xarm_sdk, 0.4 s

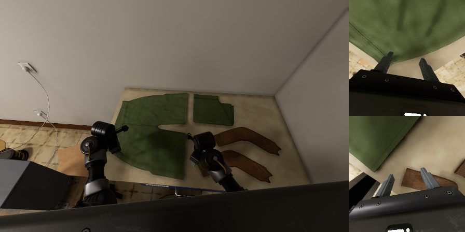R 364 -152 873, 0 0 -100, 75 -67 0, 71. L 457 275 869, 0 -1 -100, -92 -38 0, 71. Base. Head -5 55. Camera 122 -6 1630, 57 -5 -82, -9 -100 0
right.set_servo_cartesian([363.7, -152.4, 872.6, -180.0, 0.2, 48.2])
right.set_gripper_position(549)
left.set_servo_cartesian([457.4, 274.7, 868.7, 179.8, -0.2, -67.4])
left.set_gripper_position(549)
base.move(0.0, 0.0, 0.0)
head.move(-5.1, 55.0)

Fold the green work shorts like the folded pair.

right.set_servo_cartesian([338.9, -106.4, 865.3, -179.7, -0.1, 61.7])
right.set_gripper_position(494)
left.set_servo_cartesian([472.1, 310.2, 863.5, 179.8, 0.0, -80.9])
left.set_gripper_position(494)
base.move(0.1, 0.0, 0.0)
